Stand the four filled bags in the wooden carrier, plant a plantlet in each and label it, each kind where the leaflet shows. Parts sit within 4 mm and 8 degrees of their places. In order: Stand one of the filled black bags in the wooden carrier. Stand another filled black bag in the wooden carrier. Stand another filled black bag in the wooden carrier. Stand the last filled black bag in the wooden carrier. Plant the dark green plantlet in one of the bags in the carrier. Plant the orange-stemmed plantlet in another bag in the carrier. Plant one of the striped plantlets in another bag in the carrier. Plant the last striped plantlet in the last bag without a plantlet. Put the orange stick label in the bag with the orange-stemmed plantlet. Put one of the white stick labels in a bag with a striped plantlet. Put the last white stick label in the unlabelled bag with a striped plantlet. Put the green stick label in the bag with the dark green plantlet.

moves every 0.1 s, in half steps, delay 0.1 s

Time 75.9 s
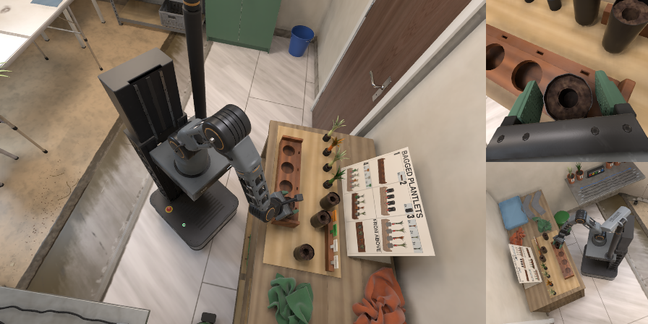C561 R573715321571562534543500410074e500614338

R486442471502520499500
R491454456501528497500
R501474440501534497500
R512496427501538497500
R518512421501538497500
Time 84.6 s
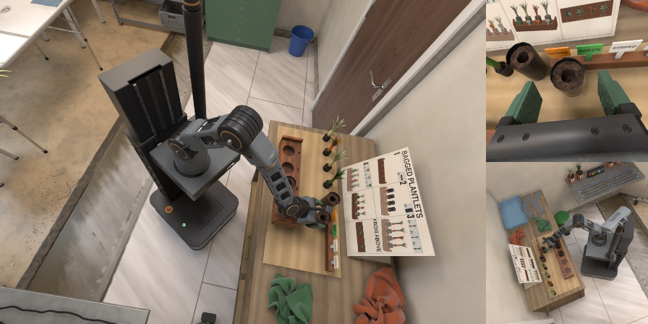C561 R602712308583556496495500400081e513620340

R514514500
R531528499
R539538498
R541538497500502500467
R535532499
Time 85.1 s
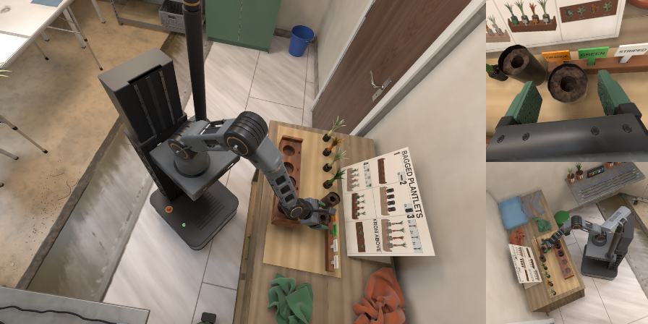C561 R609718307583556496495500400081e520627338

R526524500
R513512498
R504504499
hold
hold
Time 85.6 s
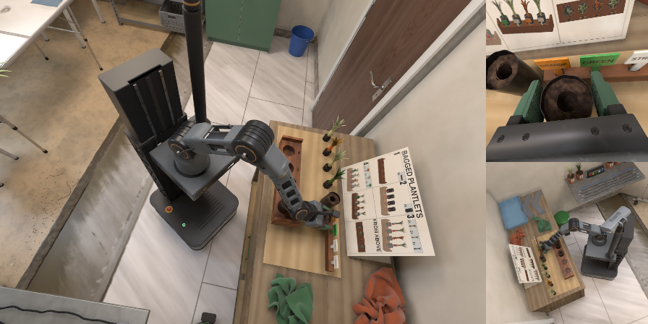C561 R614722307583556496495500400059e523631337

hold
hold
hold
R498482501500498500500
R495464508
R491454530500494500500
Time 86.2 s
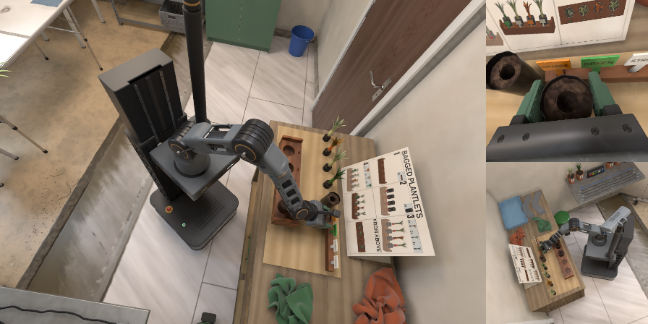C561 R613719308583556496495500400058e522629338

R484456556500490500500
R478458576500484500500
R472460590500480500500
R469466599500478500500
R468472602500476500500
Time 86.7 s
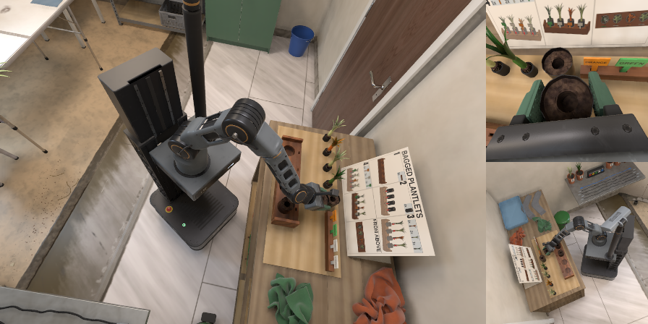C561 R607708329582556508510500400058e513618348

R467476603500474500500
R468480604502474499500
R468484604502474499500
R466490606500472500500
R465494608500470500500
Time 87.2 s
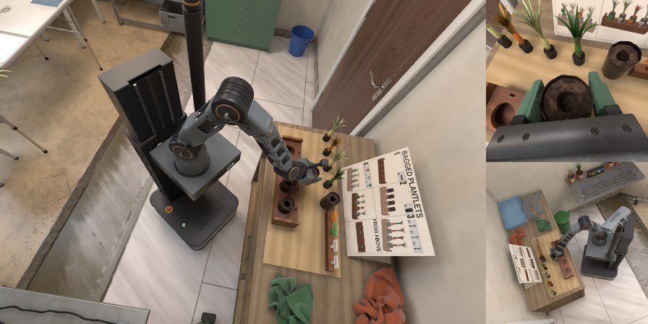C561 R599703356578556527533500406058e506611357

R465500608500470500500
R466506606500470500500
R467510603500470500500
R468512595501472502500
R471514583501476502500
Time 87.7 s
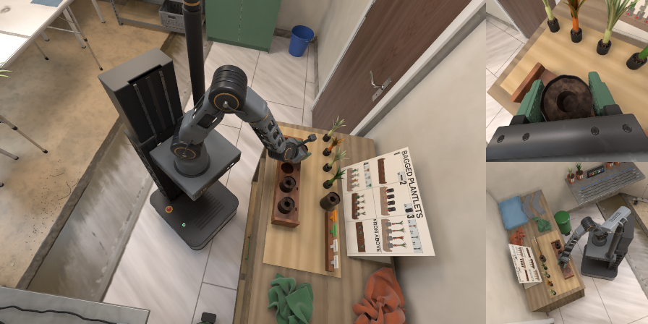C561 R591704382570556545554500416058e504609363

R478514562500482500500
R486512540502488499500
R494506520502492499500
hold
hold
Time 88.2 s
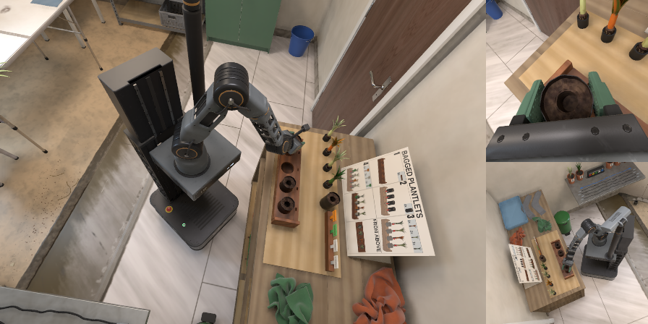C561 R587707394563556554565500424058e505610367

hold
R499516498
R500534500
R500542500
R498542501
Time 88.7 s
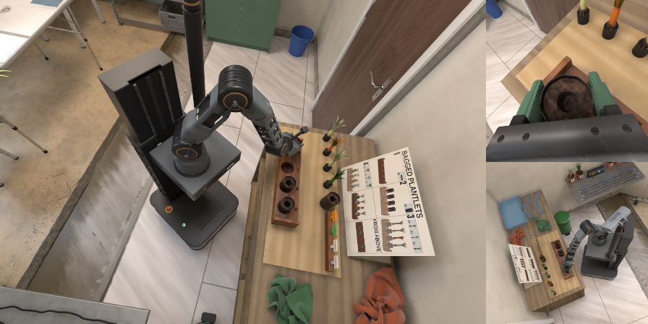C561 R587713394563556554565500424058e510613367

R497538499
R500530500498500501516
R502516499
R500504500
hold
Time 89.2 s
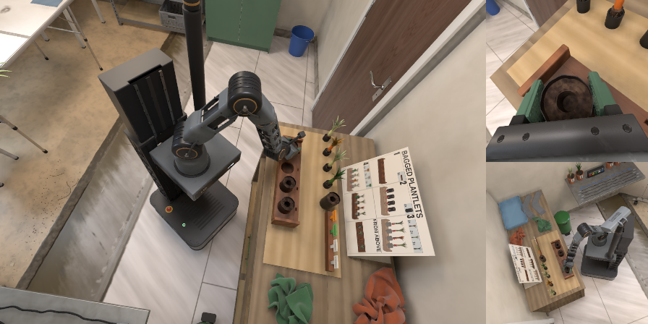C561 R587719394563556554565500424063e515616367

hold
hold
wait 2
R487488487
R472476475500502500500
R460466464501508504500
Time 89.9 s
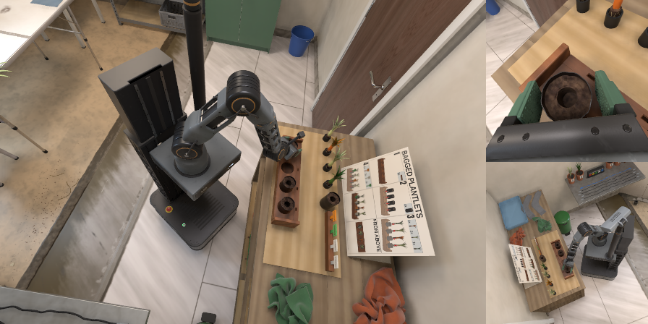C561 R584717392563556553564500423074e512614366

R458460453499514513504
R465454435496526519500
R475450418494540523500
R495456412493548522500
R517466413490550518497
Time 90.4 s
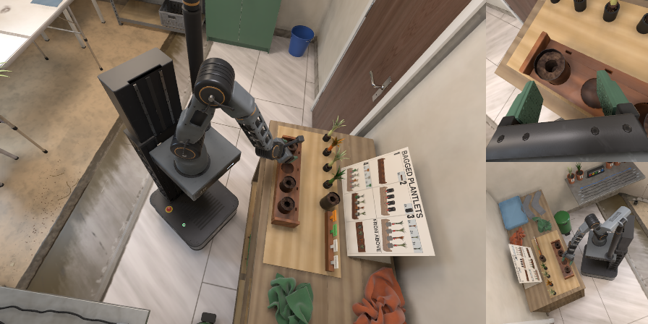C561 R576706376565567536544505410078e494606364

R535480415489552517500
R548492419490556514500
R556502425489556509507
R558508431487554506500
R554510441488550500500
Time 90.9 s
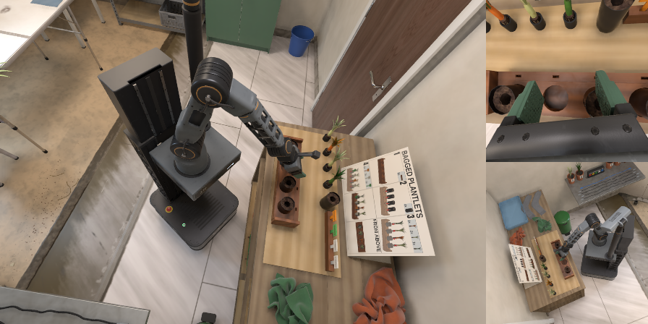C561 R588703352564577493492498400075e496606363

R552510452491544494500
R554510455490540488500
R565516453488542482500
R575522451488546474500
R580524458490540470500
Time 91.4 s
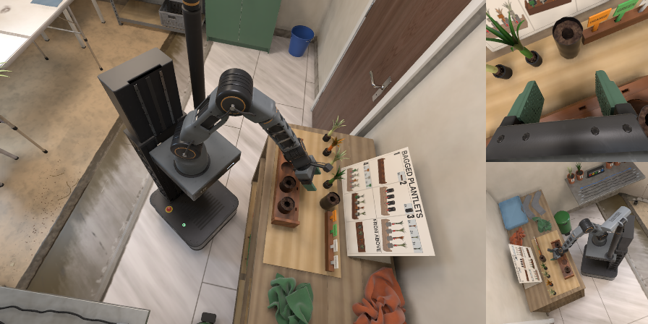C561 R604708339563567461452494412075e513614363

R574524466491532472500
R555520478495522477500
R537514488496512483500
R518506495
hold
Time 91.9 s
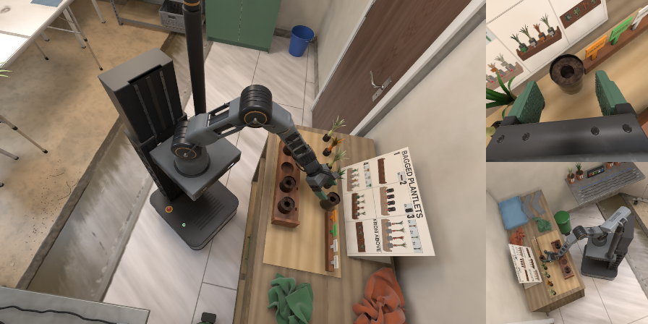C561 R617712333566553447437500422075e525625364

hold
R502502499
R512514490
R525526479
R533534474
R532536472499500498472
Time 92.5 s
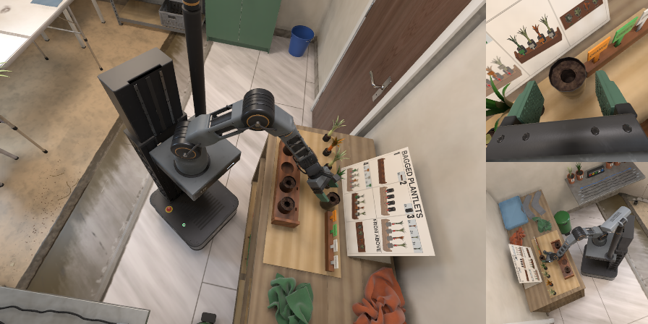C561 R620715331566553447437500422075e528628363

R528532477
R521524481
R512512490
hold
hold
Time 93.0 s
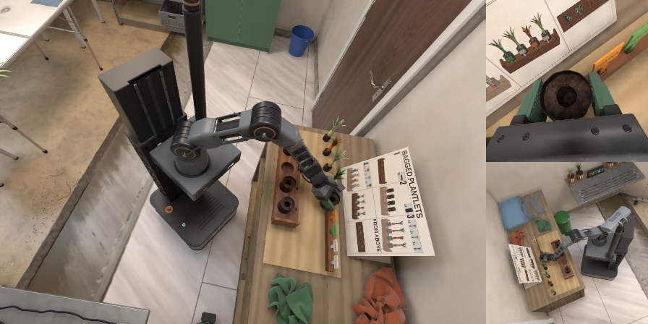C561 R626722326566553447437500422056e534636360

hold
R498482501
R493464504
R477454515
R459456524500498500500
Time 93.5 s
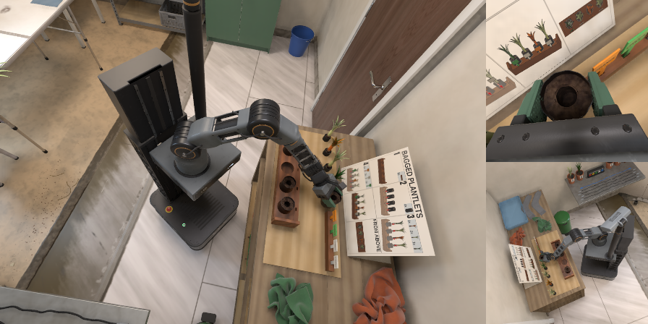C561 R624716327566553447437500422056e530631361

R440460536500496500500
R428466547501494502500
R424468556500492500500
R428470561500490500500
R434474567500488500500
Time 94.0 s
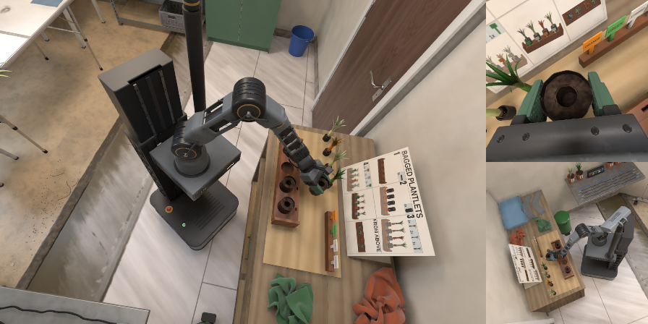C561 R606707341570553452443500418056e515616366

R437478572500488500500
R435488573500486500500
R433500570500486500500
R438508562500486500500
R446512552501488502500
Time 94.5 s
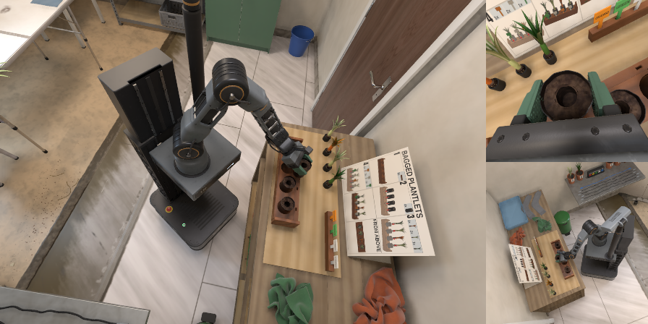C561 R589705360575553461454500411056e503609372

R460512538500492500500
R473510525500494500500
R487506513
hold
hold
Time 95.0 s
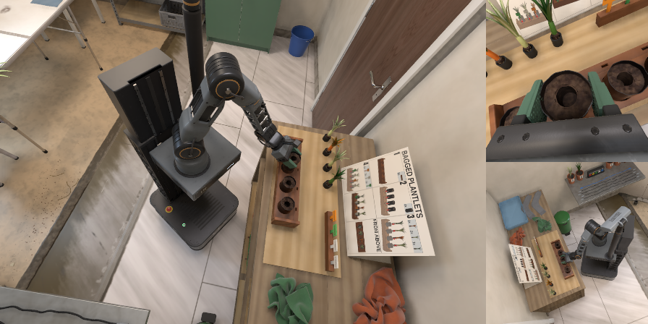C561 R583707366577553464458500409056e500608374

hold
R498516501
R498534501
R500544500
R500542500
R499538498
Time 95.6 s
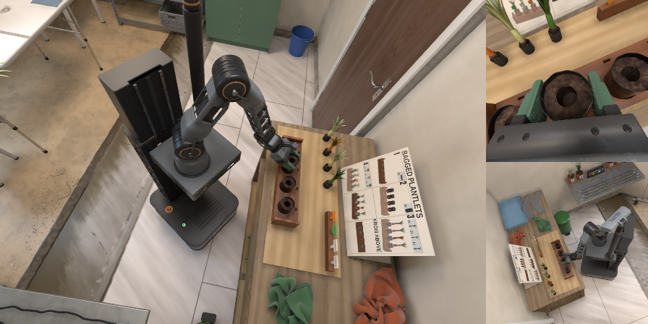C561 R583714366577553464458500409056e508612376

R500532500500500500518
R500518500
hold
hold
hold
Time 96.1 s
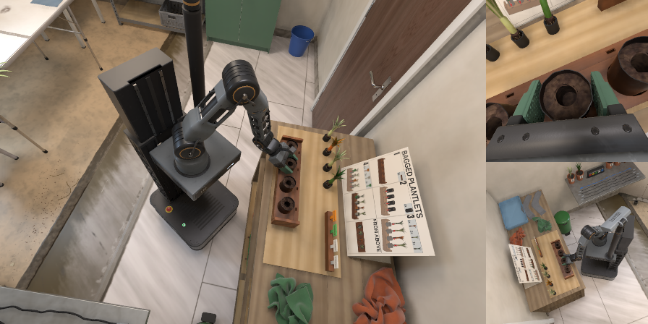C561 R583720366577553464458500409068e512615377

hold
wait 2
R483488506
R467476515500498500462
R460468519
R468464516
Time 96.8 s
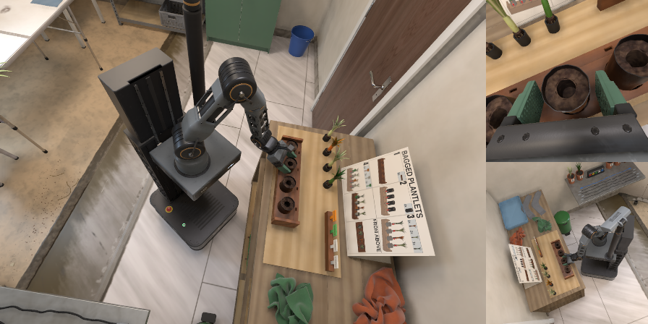C561 R578716368577553465459500409074e505611377

R493456507502502503500
R521452496504504507500
R552458485505506511500
R574468478507510515500
R591488474507510515500
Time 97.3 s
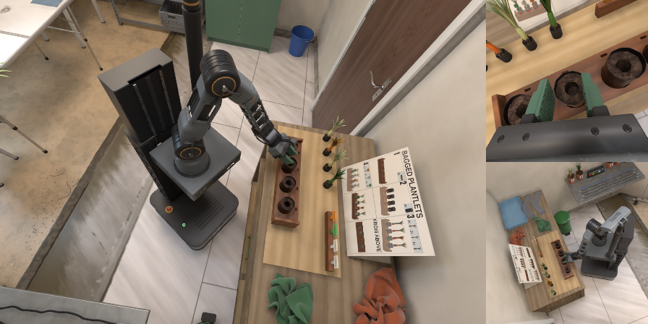C561 R583705367573559464455500411036e498607373

R600508473505510508500
R603524471498510497500
R600534473491510487500
R591538479489508483500
R579536486491504487500
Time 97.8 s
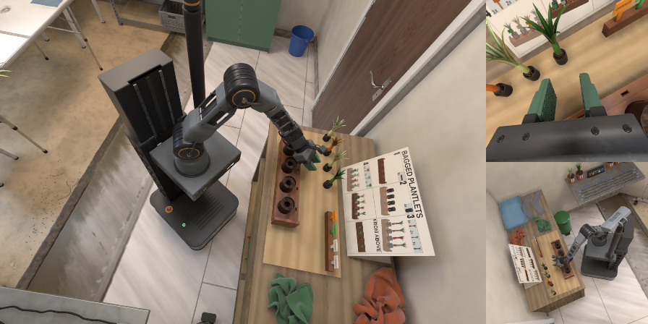C561 R609709360569558457447500415036e519620374

R558530491495502492500
R537522495
R518512498
hold
hold
